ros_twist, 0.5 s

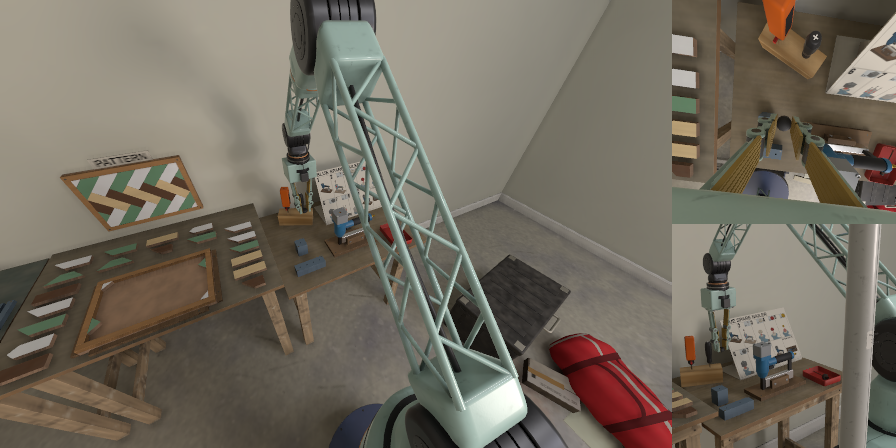R 915 68 230, 1 0 -100, 15 -99 0, 28. Base. Head -18 41. Camera 60 185 867, 72 -23 -66, -30 -95 0

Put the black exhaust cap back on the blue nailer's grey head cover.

twist: {linear: {x: -0.087, y: -0.164, z: 0.095}, angular: {x: 0.00, y: 0.00, z: 0.00}}
gripper: {position: 0.019}
cmd_vel: {linear: {x: 0.000, y: 0.000}, angular: {z: 0.000}}
head: {pan: 0.00, tilt: 0.00}
